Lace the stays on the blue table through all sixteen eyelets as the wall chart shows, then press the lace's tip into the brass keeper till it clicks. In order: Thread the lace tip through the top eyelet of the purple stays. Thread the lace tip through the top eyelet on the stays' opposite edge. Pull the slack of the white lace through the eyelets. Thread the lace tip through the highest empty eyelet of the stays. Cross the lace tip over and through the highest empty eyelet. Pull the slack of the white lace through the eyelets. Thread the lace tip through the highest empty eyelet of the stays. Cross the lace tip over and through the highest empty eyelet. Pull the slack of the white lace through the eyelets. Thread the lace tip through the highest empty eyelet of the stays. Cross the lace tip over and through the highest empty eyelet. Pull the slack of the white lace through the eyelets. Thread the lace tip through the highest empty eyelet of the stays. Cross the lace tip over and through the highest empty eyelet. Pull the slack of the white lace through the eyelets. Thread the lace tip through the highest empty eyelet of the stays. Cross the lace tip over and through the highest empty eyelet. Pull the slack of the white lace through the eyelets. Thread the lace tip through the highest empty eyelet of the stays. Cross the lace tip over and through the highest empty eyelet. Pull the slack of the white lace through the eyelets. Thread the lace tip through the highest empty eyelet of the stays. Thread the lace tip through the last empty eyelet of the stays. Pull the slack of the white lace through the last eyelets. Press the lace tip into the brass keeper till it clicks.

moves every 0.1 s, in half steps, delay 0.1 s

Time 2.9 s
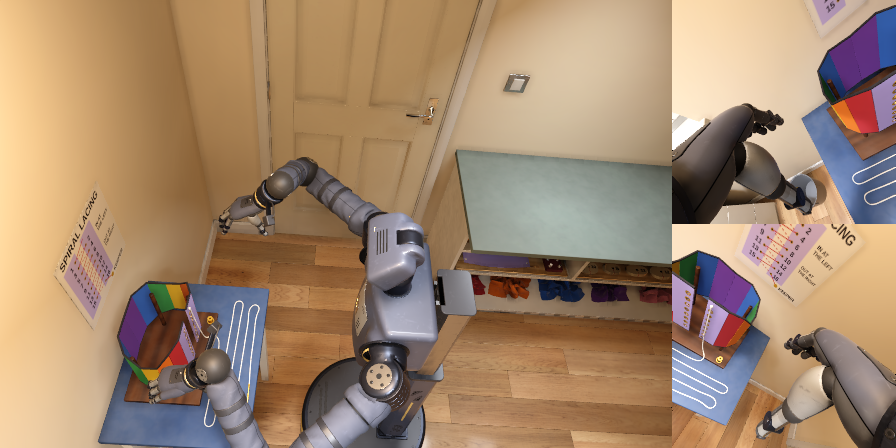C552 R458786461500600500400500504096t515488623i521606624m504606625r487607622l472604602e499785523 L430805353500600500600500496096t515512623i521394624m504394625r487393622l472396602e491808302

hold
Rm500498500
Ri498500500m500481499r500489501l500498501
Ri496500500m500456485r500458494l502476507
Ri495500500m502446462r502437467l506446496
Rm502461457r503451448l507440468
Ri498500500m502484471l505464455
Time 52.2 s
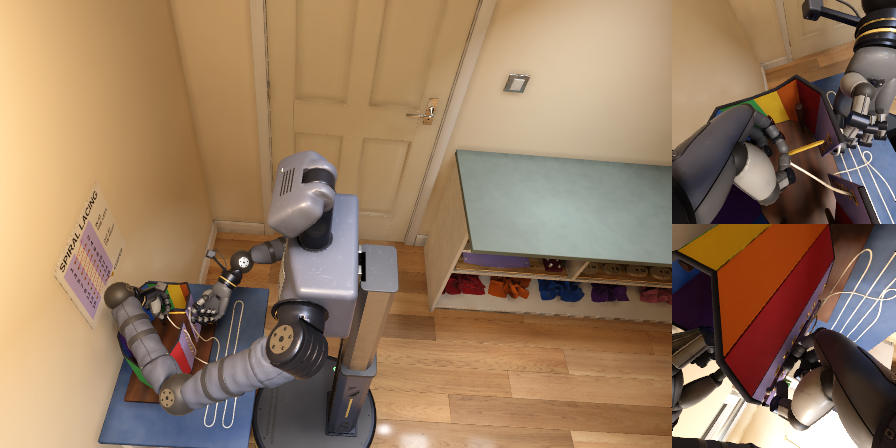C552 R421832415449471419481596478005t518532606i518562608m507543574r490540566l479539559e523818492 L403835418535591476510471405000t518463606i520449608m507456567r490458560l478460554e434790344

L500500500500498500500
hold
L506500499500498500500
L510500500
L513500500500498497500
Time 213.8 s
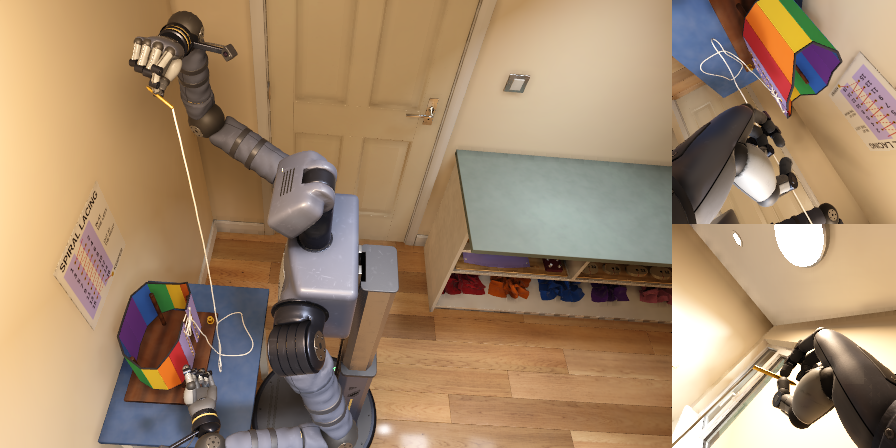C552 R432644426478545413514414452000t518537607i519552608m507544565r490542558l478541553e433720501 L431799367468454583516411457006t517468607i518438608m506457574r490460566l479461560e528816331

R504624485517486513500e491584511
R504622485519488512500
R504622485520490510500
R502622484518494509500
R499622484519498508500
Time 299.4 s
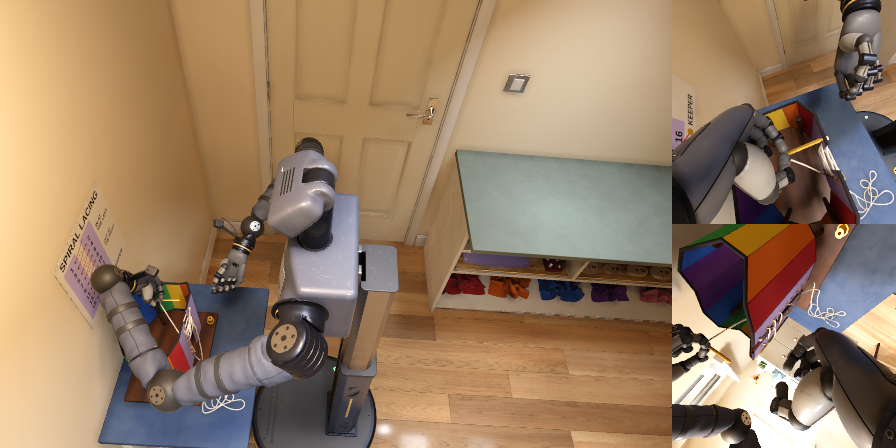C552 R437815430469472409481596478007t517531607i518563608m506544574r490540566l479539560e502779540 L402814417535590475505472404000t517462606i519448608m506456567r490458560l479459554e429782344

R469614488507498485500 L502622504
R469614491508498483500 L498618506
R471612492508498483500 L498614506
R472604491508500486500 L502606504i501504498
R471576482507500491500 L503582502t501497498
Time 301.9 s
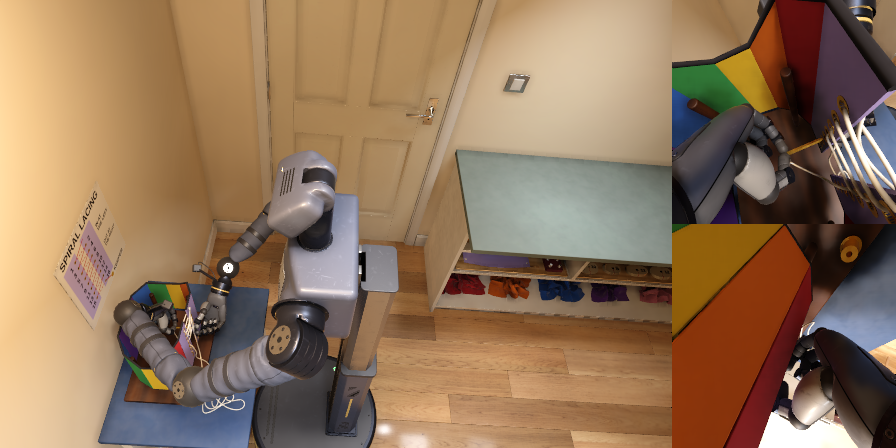C552 R421856414466486407499599485006t517532606i518563608m506544574r490540566l479539560e488806515 L404859418537589475505471404000t517462606i519448608m506456567r490458560l478459555e439797351

L517500501499498492500
L518498503499498492500
R500500503 L519498502499498492500
R502502504500500497500 L520498500497496490500
R502502507500500490500 L520500500497496490500
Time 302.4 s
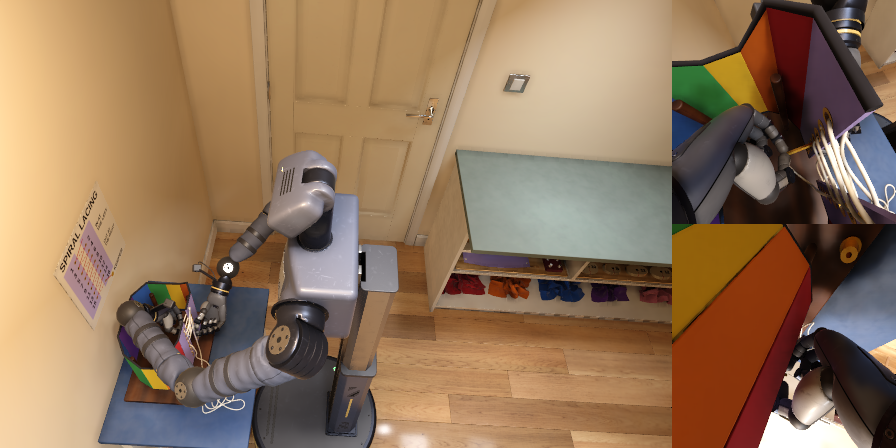C552 R421856414466486407499599485006t517532607i518563608m506544574r490540566l479539560e488806515 L409859418544586475504470405000t517462607i519448608m506456567r490458560l478459555e440798352

R503500510500500487500 L520502500497498490500
R503498512499500484500 L522502502497496490500
R503500512499500484500 L522500502497496490500
L513500500498498493500
R503500502
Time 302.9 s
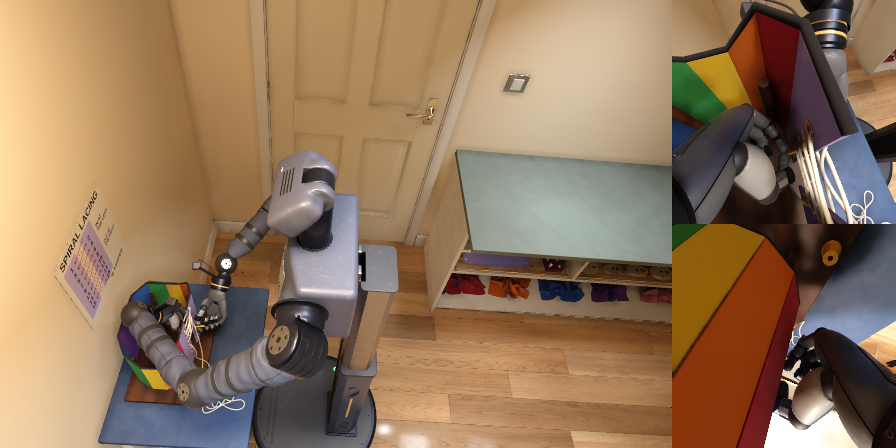C552 R421856417465490407511598485006t517532607i518563608m506544574r490540566l479539560e487804517 L415859419552581474505467406000t517462607i519448608m506456567r490458560l478459555e441799351

hold
R500500500t500503500i500495500
Rt500504500
Ri501495500
Rt500502500i501494500
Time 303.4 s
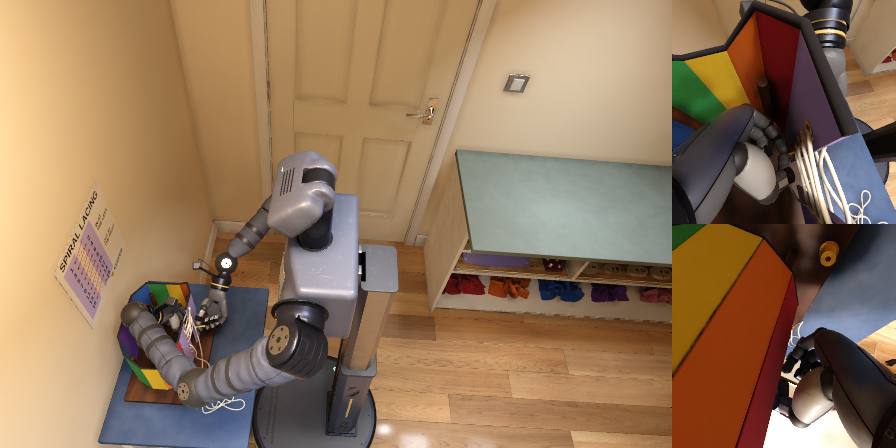C552 R422857417465490407511598485001t517535607i518558608m506544574r490540566l479539560e487804518 L415859418553581474505466406000t517462607i519448608m506456567r490458560l478459555e441799352

Rt500502500i501494500
Ri500495499
Rt500500499i500497499
Ri500498498m500500499r500500499
Rm500500497r500500497l500500498
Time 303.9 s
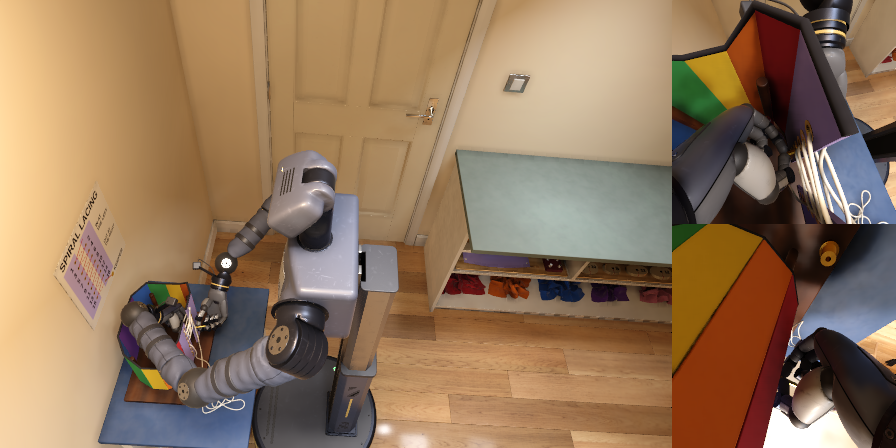C552 R422857417465490407511598485000t517536606i519553608m507544574r490540566l479539560e487804518 L415859418553581474505466406000t517462607i519448608m506456567r490458560l478459555e441799352

Rt501503499i501497499l501500497
Rm500500497r500500497
Rm500500497r500501498l501501498
Rt500502499i500498499r500501498l500501498
Rl500500499
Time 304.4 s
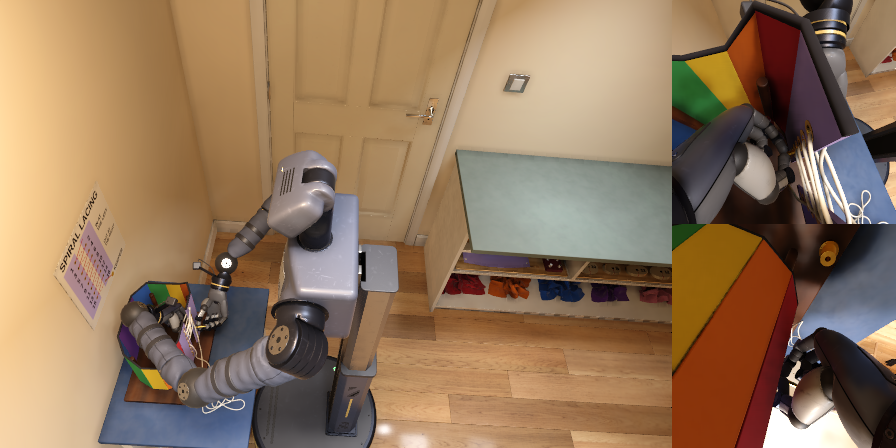C552 R422857417465490407511598485000t518537606i520552608m507544569r490541562l479540556e487804518 L415859418553581474505466406000t517462607i519448608m506456567r490458560l478459555e441799352

Rt500501500i500499500m500500501r500499500l500499501 L502500501
Rt500499500i500501500r500499501
Rt500497500i500502500
Rt500496501i500504500
Rt500495501i500505500
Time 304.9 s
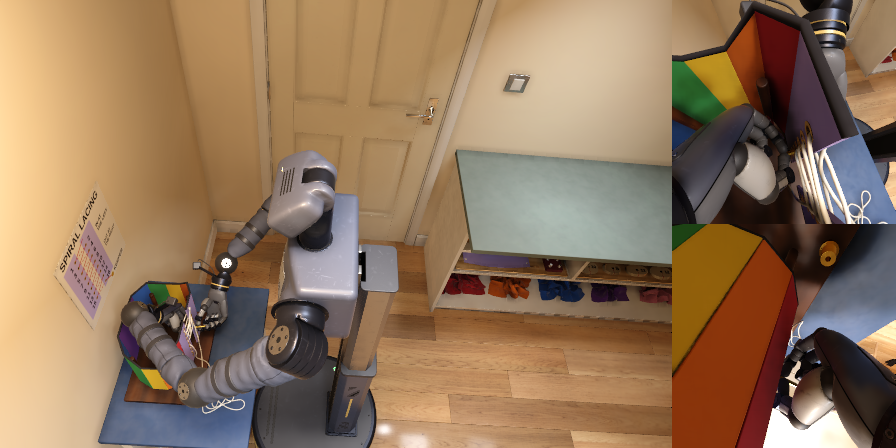C552 R422857417465490407511598485000t518535606i519553608m507544570r490540562l479539556e487804518 L415859419553581474505466406000t517462607i519448608m506456567r490458560l478459555e441799352

Rt500496500i499508500m500500502r500500502l500500501
Rt500499499m500500503l500500502
Ri499504500m500500503r500500502
Rm500500502r500500502l500500502
hold
R500500497
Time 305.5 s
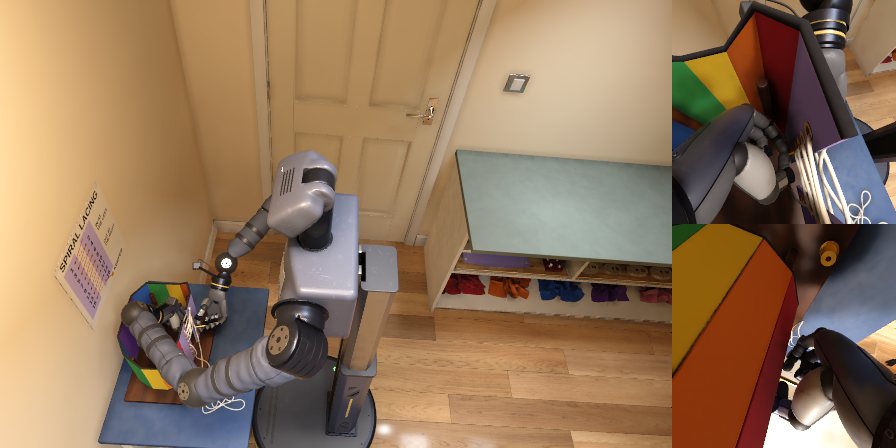C552 R422857417465490407511598485006t517532606i518562608m507544573r490540565l478539559e487804518 L415859419553581474505466406000t517462607i519448608m506456567r490458560l478459555e441799352

R501500496t500504500i500496500m500500501
Rt500505500i500495500
Ri500495500
Ri501495500
Ri501495500
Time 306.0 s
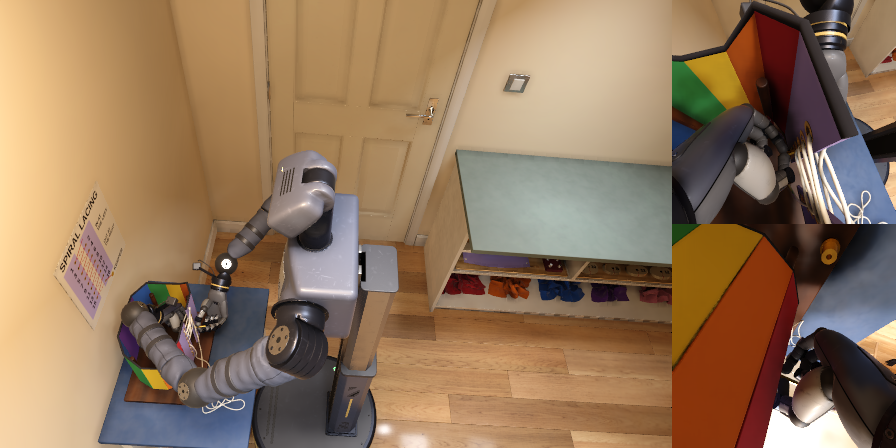C552 R422857416465490407511598485000t517536606i518557608m507544574r490540565l478539559e487804517 L415859419553581474505466406000t517462607i519448608m506456567r490458560l478459555e441799352

Rt500501500i501495499
Rt500498500i500499499
Rt500501498i500498498m500500499r500501499l501500499
Rt500502498i500498498m500500497r500500497l501500497
Rt501504498i501497499
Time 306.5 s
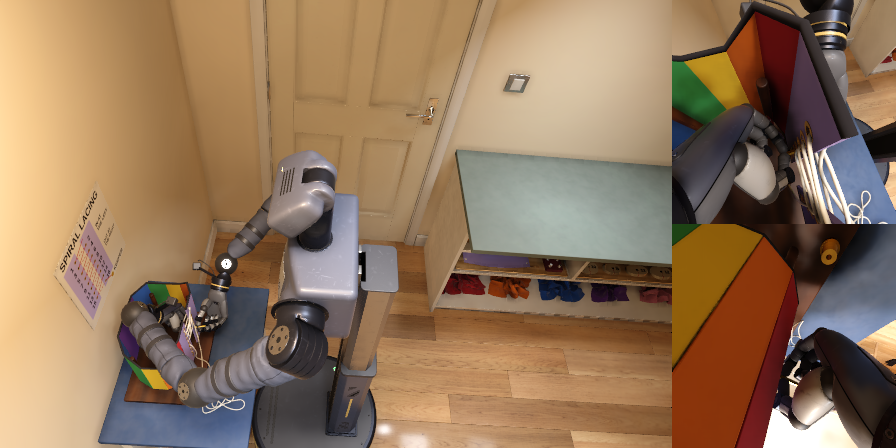C552 R422857417465490407511598485000t517536606i519553607m507544574r490540565l479539559e487804517 L415859419553581474505466406000t517462607i519448608m506456567r490458560l478459555e441799352

Rm500500497r500500497l501500497
Rm500500497r500500497
Rt500503499m500500497l500501498
Ri500497499m500500497r499501498 Lt500498499
Rm500500497l500501498 Lt500499500i500501500
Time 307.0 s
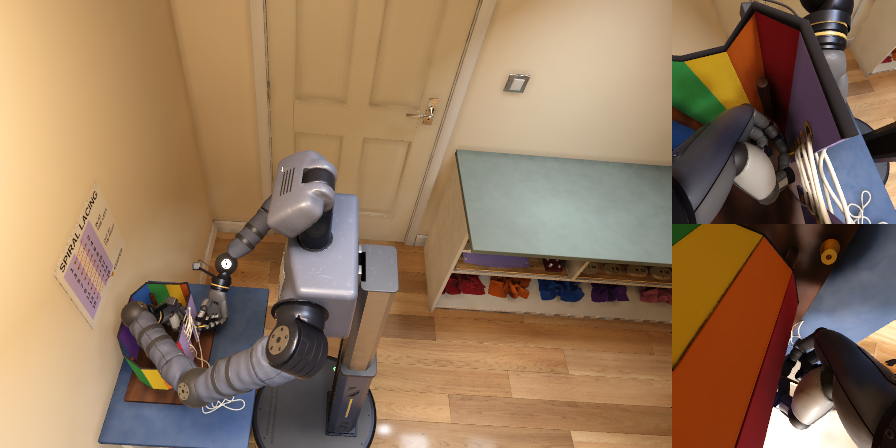C552 R422857417465490407511598485000t518537606i520553608m507544569r491540560l479540555e487804517 L415859419553581474505466406000t517462607i519448608m506456567r490458560l478459555e441799352

Lt500501500i500499500
Rm500500498r500501499l500501499 Lt500502500i500498500
Lt500504500i499496500
Rt500503499r500501499 Lt500505500i499495500
Lt500505500i499492500m500500502r500500502l500500502
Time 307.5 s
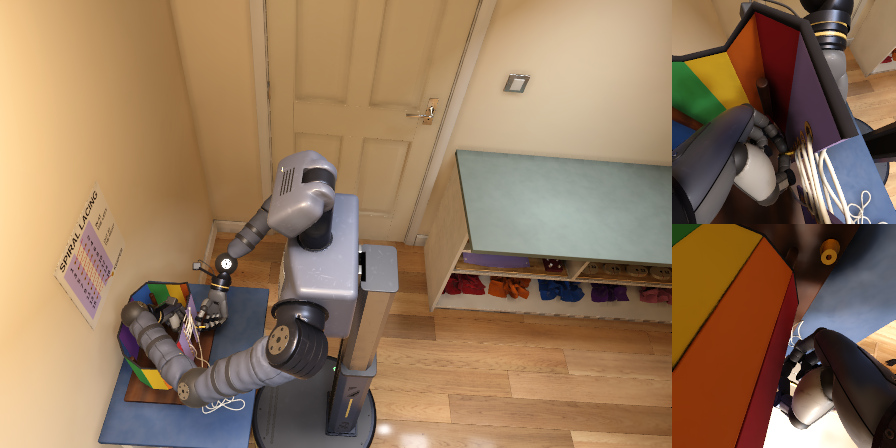C552 R422857417465490407511598485000t518537605i519552608m507544565r490541559l478541553e487804517 L415859419553581474505466406000t517465607i519445609m506456567r490458560l478459555e441799352

Ri500497498 Lt500502500i499494499
Lm500500502r500500502
Lm500500502r500500502l500500502
R503498500 L498496499m500500502r500500502
R514496501 L492484501500502503500m500500502r500500502
R530496503 L480472502502506507500m500500502
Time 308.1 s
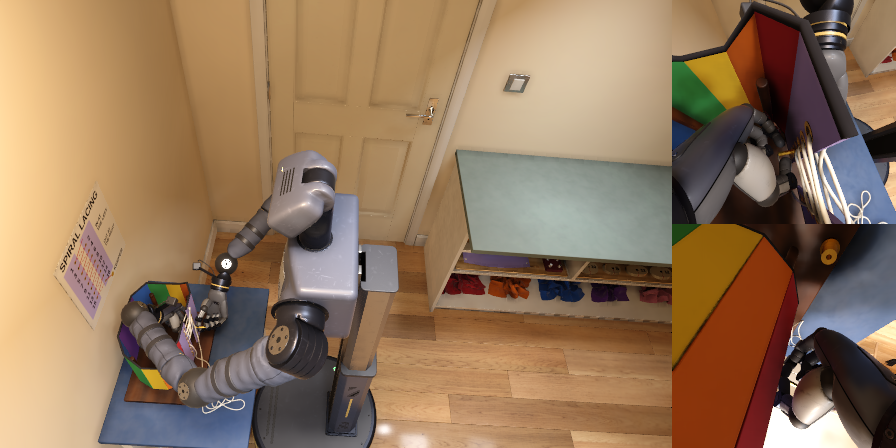C552 R422856417465490407511598485000t517537606i519552608m507544565r490542558l478541553e487804517 L415859419553581474505466406006t517468607i518438608m507456571r490459564l478460558e441799352

R539494505 L470470500505512514500m500500502r500501501l501501501e479478494
R538492507500498500500 L465470493507514518500r500501501
R538492509500494500500 L466462489505514516500m500500502
R537494514498488499500 L473448486503512515500l501501501
R537492521500482497500 L485422486504506511500r500500501
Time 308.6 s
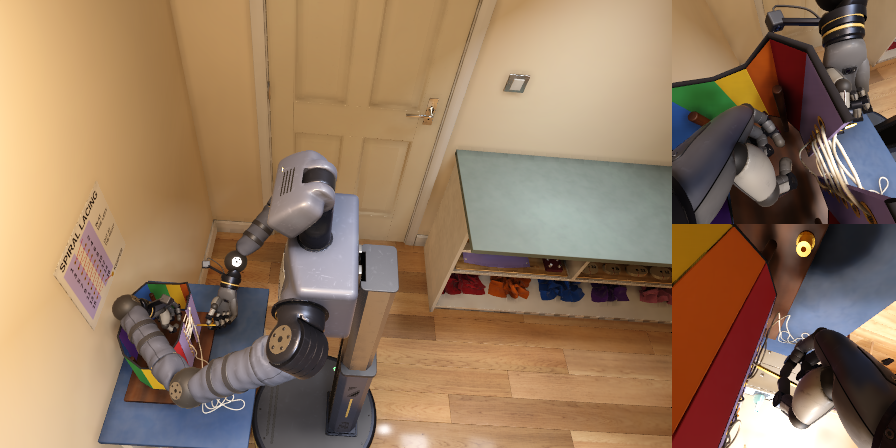C552 R431855418467490406511598485000t517537606i519552608m507544565r490542558l478541553e492802522 L407851418541587472499470405006t517468607i518438608m507456573r490460565l478461559e437795350

R536490525501478498500 L501402486507500508500
R535490530501476498500 L514390488508494509500
R535490533501474498500 L525386491511490511500
R533488536500472497500 L529384492513488513500
R528484539500472497500 L527394491513488510500
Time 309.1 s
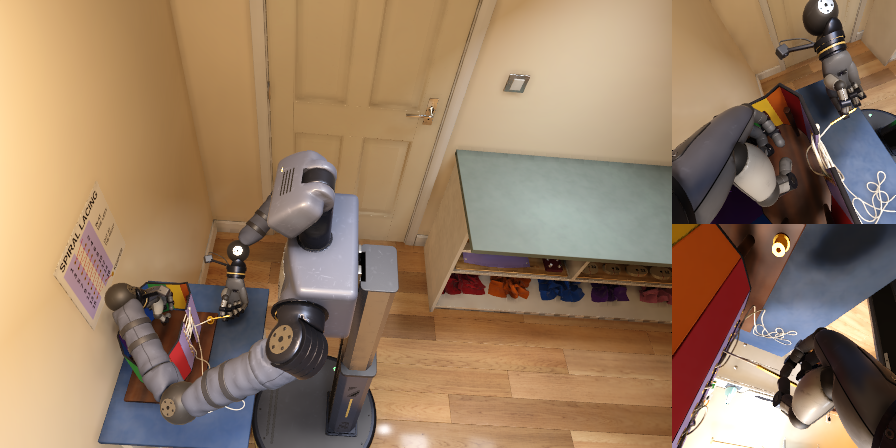C552 R441853425485491401516598489000t517537606i519552608m507544565r490542558l478541553e494796527 L407826415531593479503477403006t517468607i518438608m507456574r490460566l479461560e435790338

R526480545502474494500 L516434495508492506500
R523478548503474492500 L506476499
R521478552502474491500
R518476555502474491500
R520476553502474491500
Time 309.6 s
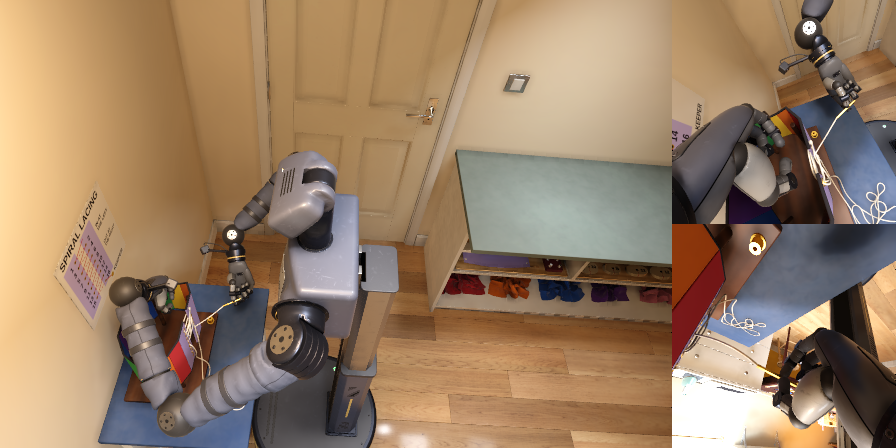C552 R449848437509493401524597495000t517537606i519552608m507544565r490542558l478541553e493789533 L411811414526596486510483402006t517468607i518438608m507456574r490460566l479461560e435788332

R519476548502474491500
R514486528
R504496511501494498500
R502500501
hold
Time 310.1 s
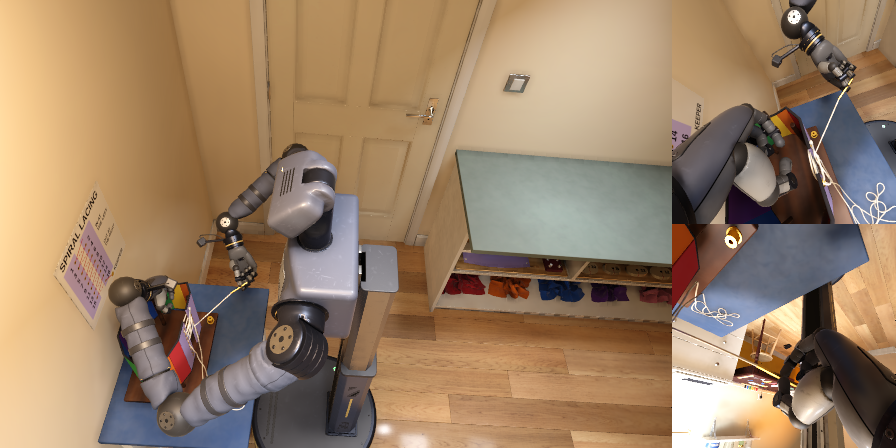C552 R454843447525494403529596501000t517537606i519552608m507544565r490542558l478541553e492784536 L411811414527595486510483402006t517468607i518438608m507456574r490460566l479461560e435788333

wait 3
Lt501501502i500498503m500500502
Lt501510511i498487513m499500514r500502507l500500502
Lt501523517i498472517m497484537r499495532l501502517
Lt500534514i502463511m498452546r497465552l498485541
Lt500531505i504476503m497442532r498439543l493451543
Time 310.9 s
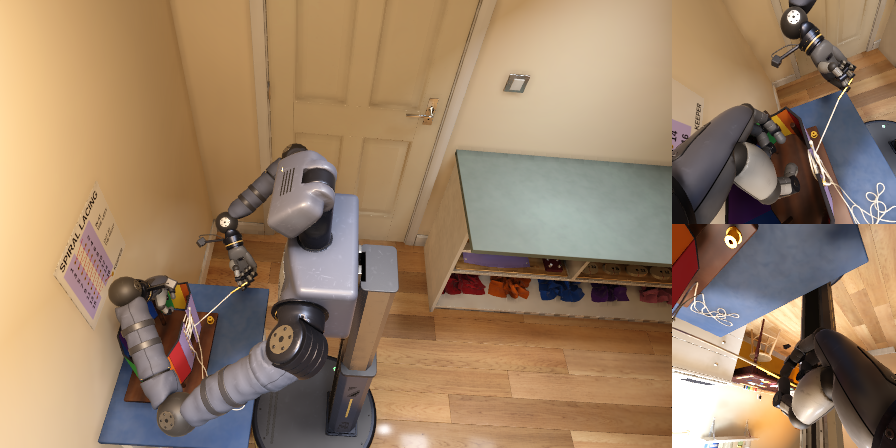C552 R454843447525494403529596502000t517537606i519552608m507544565r490542558l478541553e492784536 L411811414527595486510483402026t518479618i516422622m505455593r489462579l480463566e435788333

Lt498519499i505490499m500456511r499443520l492439523
Lt497509498i503496499m501481500r500472502l494455501
Lm501494499r500488498l499480494
Lm500498500r500494499l501492496
Lt500501500
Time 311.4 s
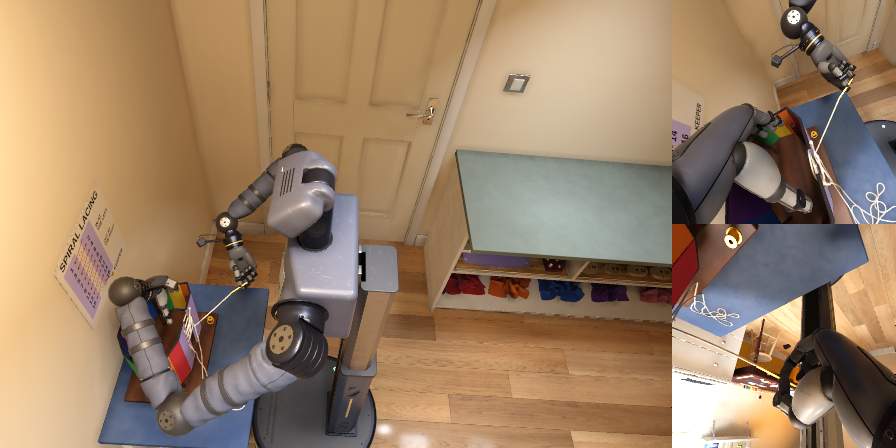C552 R454843447525494403529596502000t517537606i519552608m507544565r490542558l478541553e492784536 L411811414527595486510483402096t515511623i521395625m504395625r488398622l471400605e435788333

R511494509502498501500 L504500501503496500500t500489501i500506501m500507500r500506500l500505503
R542478540506494505500t501504499l500500499 L512496504507490501500t500483501i500512501m500512500r500512500l500509504
R571462568512492507500r500501499 L518494506510484503500i500514501m500512500r500511500l500509504
R586454582515490509500 L524494508510482503500t500488500i500511500m500512500r500511500l500506503
R589454581515488509500i501496498 L527494508510482503500t500486500i500511500m500512500r500511500l500511502
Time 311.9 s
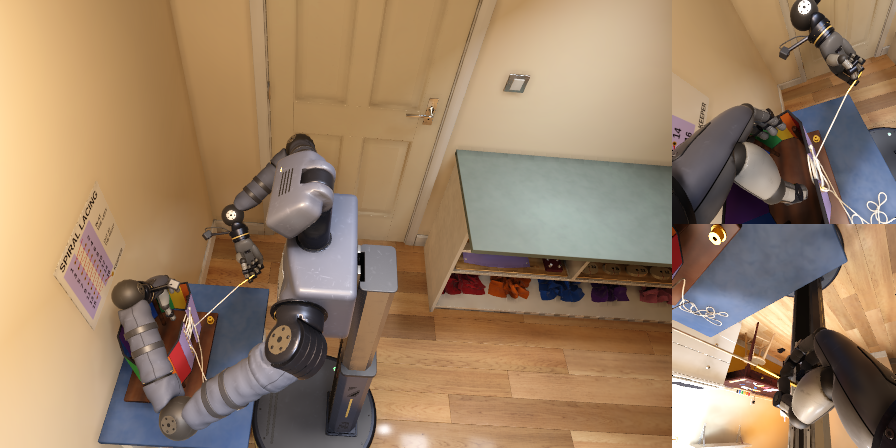C552 R461839455528499404527596507000t518538606i519552608m507544565r490542558l478541552e497774542 L412811415527596492516488402076t515497624i521407626m504405625r488404622l472405607e438790331

R587454580514488508500 L524494506513482503500t500486500i500511500m500512500r500511500l501517502
R583454579514488508500 L521494506513480503500t500488500i500511500m500512500r500511500
R583454579514488508500 L519496508512480501500t500491500i500512500m500512500r500512500l500511500
R584454581514488508500e524356488 L522494507512482501500t500493500i500512500m500512500r500512500l500504500
R586452579511490506500e526364477 L524494508513482503500t500499500i500502500m500501500l500504500
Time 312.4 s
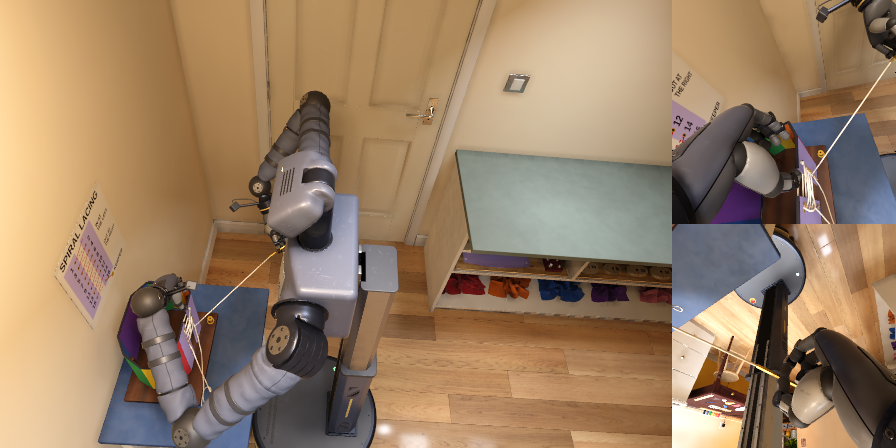C552 R485828476537515408517596523000t518538606i519552608m507544565r490543558l478541552e505736548 L419809418525597507534499406039t515478624i521425626m504425625r488422622l473425609e444796326

R586450579508494503500 L524494508512482504500t500502500i500502500m500501500r500503500l500501500
R586450579504498498500 L524494508512482504500t500501500i500502500m500501500r500503500l500503500
R583448579499500494500 L522494507512482501500t500495499i500506499m500504499
R582446577493502492500 L522496507512482501500t500496500i500502500m500503500
R584444575492502491500 L523496510513480503500t500497500i500503500m500501500
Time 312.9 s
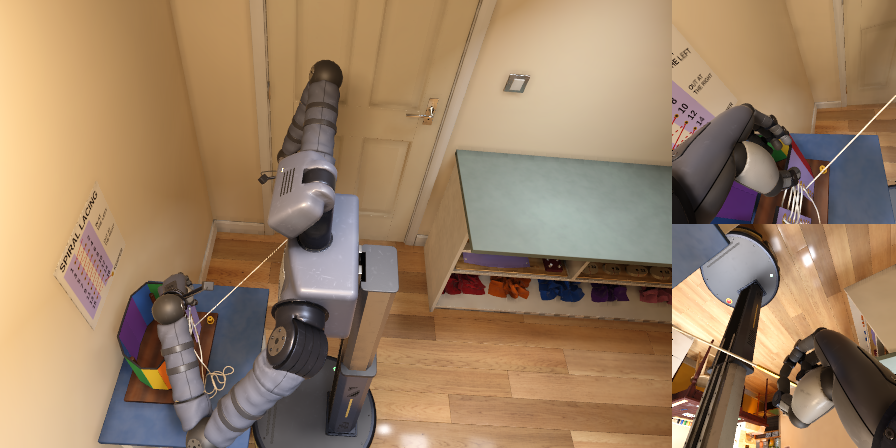C552 R507815497540522411514594530000t518538606i519552608m507544565r490543558l478541552e512705540 L424808420520596522549510413030t515476624i521432625m504430625r488432622l472429609e452801322

R584444578493502489500 L524496508513480503500t500501500i500499500
R584444578493502489500 L524494508510482503500t500501500m500501500
R584444575492504491500 L524494508510482503500
R584444575492504491500 L523496510513482503500
R584444578495502491500 L523498510513482503500
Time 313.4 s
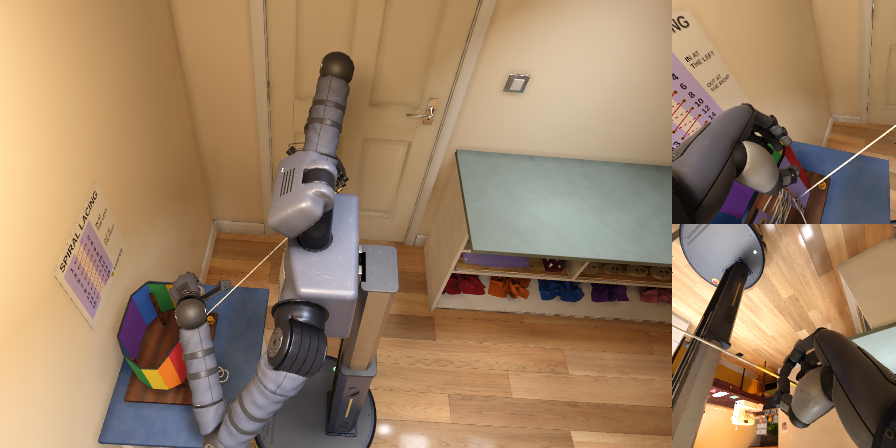C552 R530800517538512409523595523000t518538606i519552608m507544565r490543558l478541552e519695532 L430806423512593535563520425027t515474624i521433625m504432625r488432622l472430609e461807322

R582442577 L521502509510484503500
R581438575503496500500 L520512510509486502500
R579434571509494505500 L515524509506490502500
R577430570514492508500 L513536510
R577428570519490512500 L508546509500498500500
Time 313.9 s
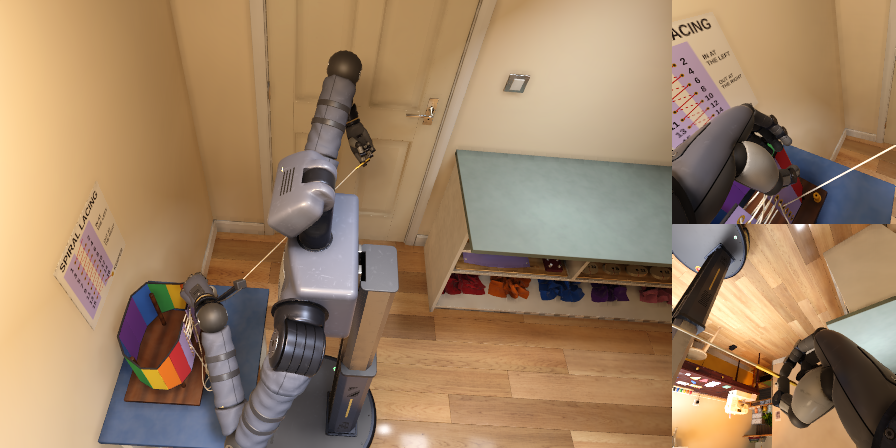C552 R551783537539512409525594524000t518538606i519552608m507544565r490543558l478541552e524691528 L435808426505589545572528436027t515474624i521432625m504433625r488432622l472430609e473813323

R577428570520488513500 L507552511
R577428570522488514500 L506554512
R576428572521488516500 L506554512
R576428572521486516500 L506554512
R577428570520488513500 L507554511
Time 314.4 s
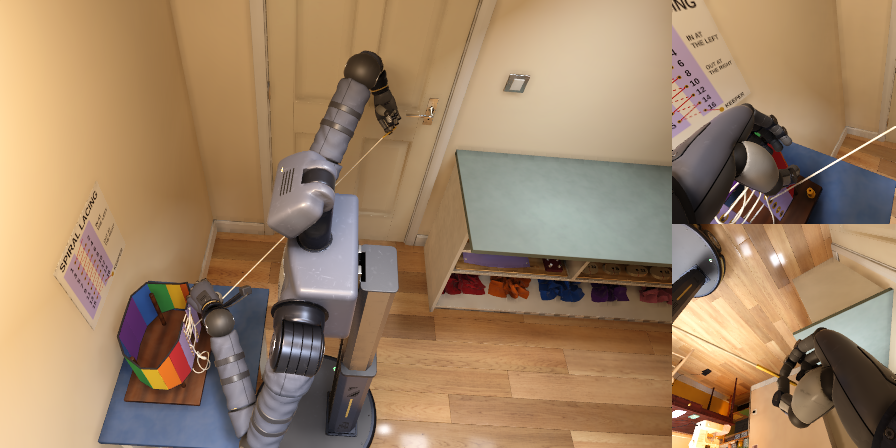C552 R572765556544534417510590542000t518538606i519552608m507544565r490543558l478541552e535688520 L437822429505589545572528437027t515474624i521432625m504433625r488432622l472430609e481816323

R577428567520488513500 L507552511
R571436562517488513500 L505548509
R564442557516490512500 L504544511
R542460540512494507500 L502530507
R517482518
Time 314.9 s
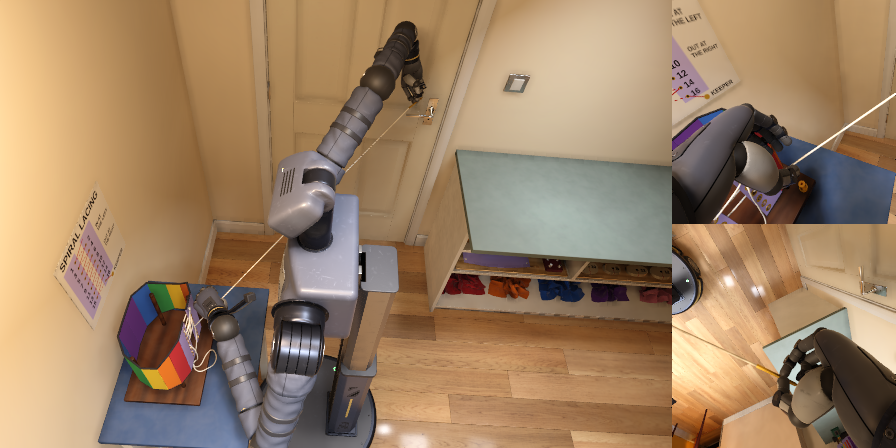C552 R591748574547553429494582558000t518538606i519552608m507544565r490543558l478541552e546698522 L438835432504589545572528437027t515474624i521432625m504433625r488432622l472430609e486818323

L498502499
hold
L500500497
hold
hold
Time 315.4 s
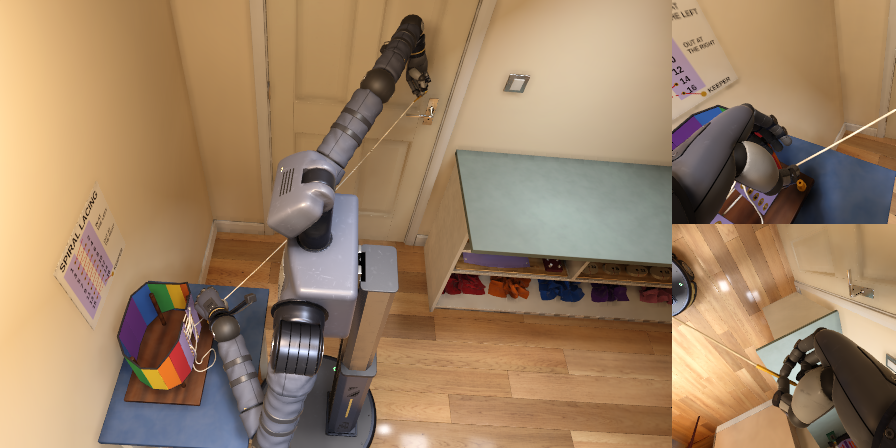C552 R593746576547556431492580560000t518538606i519552608m507544565r490543558l478541552e546700524 L438837432504589545572528437027t515474624i521432625m504433625r488432622l472430609e487818324

hold
hold
hold
hold
hold
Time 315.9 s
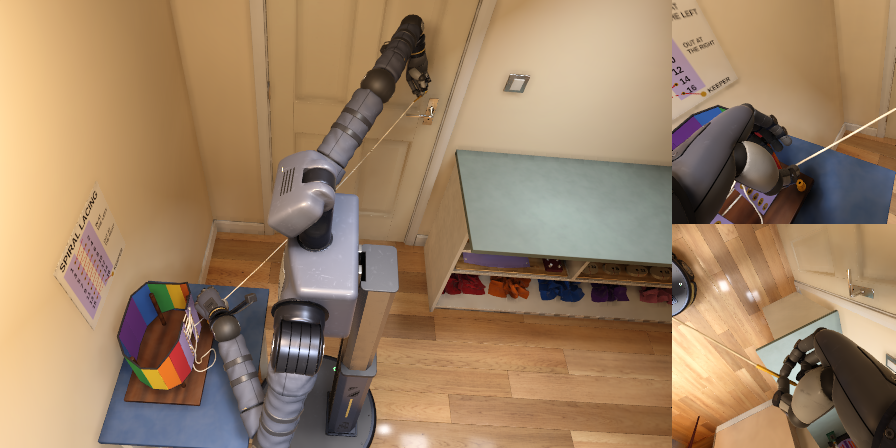C552 R594746576547556431492580560000t518538606i519552608m507544565r490543558l478541552e546700524 L438837432504589545572528437027t515474624i521432625m504433625r488432622l472430609e487818324

hold
hold
hold
hold
L501514506502500501500
L502530514500500503500
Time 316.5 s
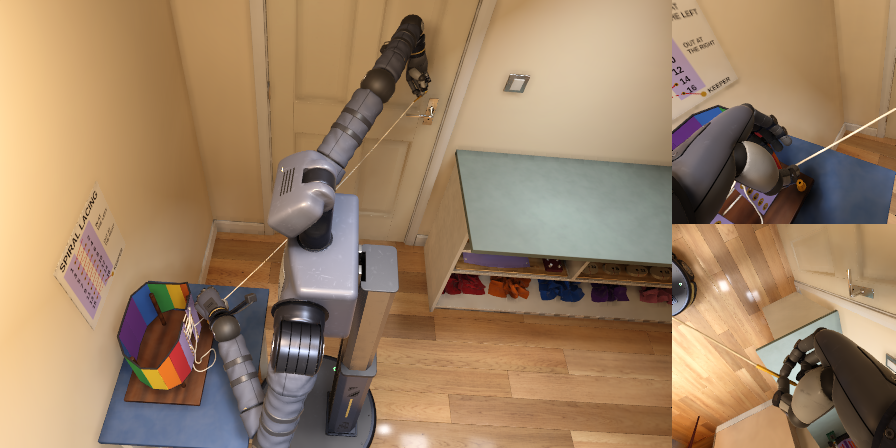C552 R594746576547556431492580560000t518538606i519552608m507544565r490543558l478541552e546700524 L438837432504589545572528437027t515474624i521432625m504433625r488432622l472430609e487818324

L502536517499500504500
R502500501 L502534517501500506500
L503536515501500506500
L503534512499498504500e509506512
L501520508e504504508
